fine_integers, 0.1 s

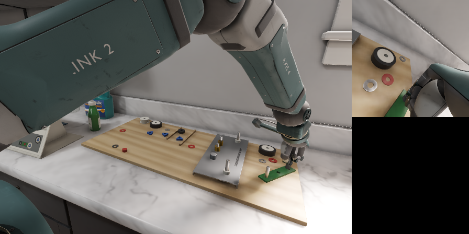R 727 -225 27, 0 0 -100, 94 -34 0, 0, tips 21 44 80, 17 47 124, 6 44 75. Base. Camera 103 -232 362, 76 55 -34, 60 -80 3
72727,-22547,2720,25699,18012,58,0,2138,4413,8018,1726,4733,12437,589,4350,7469,0,0,0

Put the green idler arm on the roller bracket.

71761,-21519,2609,25620,18125,58,0,2139,4449,8010,1656,5164,12577,568,4309,7514,3,0,7
